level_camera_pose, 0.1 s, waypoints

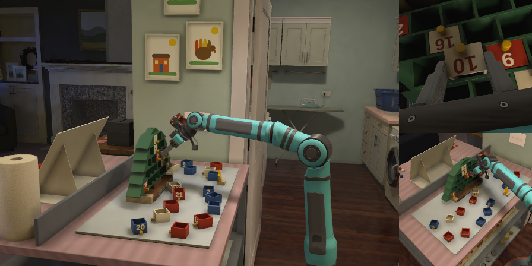R -158 449 1813, -69 71 14, -20 0 -98, 50. Base. Camera 638, 0 19 98, 100 -2 0
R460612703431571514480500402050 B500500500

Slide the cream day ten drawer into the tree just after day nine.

R460612703431571514480500402060
